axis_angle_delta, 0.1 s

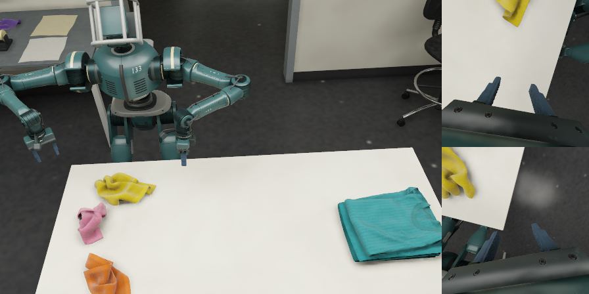R 379 -331 973, -1 0 -100, 49 -87 -1, 68. L 407 251 949, 9 -6 -99, -99 7 -9, 60. Base. Camera 1669 423 2281, -70 -1 -71, 3 100 -4

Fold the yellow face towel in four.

left position: 0.5 -1.7 -0.4; rotation: -0.13 -0.06 0.99 9.7; gripper: 5.9
base: 0.0 0.0 0.0
